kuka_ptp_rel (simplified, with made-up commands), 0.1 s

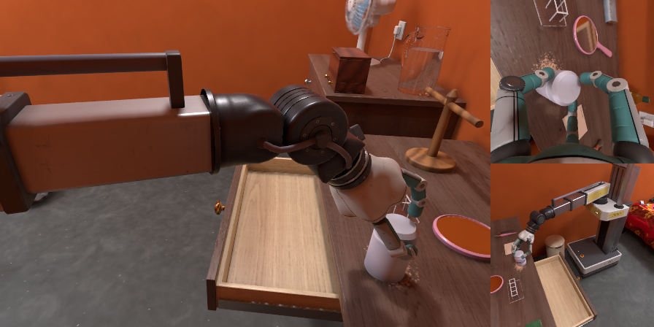R joints -22 137 137 0 -43 60, 877 338 97, 67 27 -69, 64 -67 36, 54, tips 0 -40 147, 19 11 146, -37 23 147. Torso joints 546. Camera 678 -44 388, -8 87 -48, 99 10 2

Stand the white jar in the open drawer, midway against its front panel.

GRIP(52.2)
SET_thumb({thumb_x 0.0, thumb_y 2.1, thumb_z -0.1})
SET_index({index_x 0.9, index_y 0.8, index_z -0.7})
SET_middle({middle_x 2.3, middle_y -1.4, middle_z 0.0})
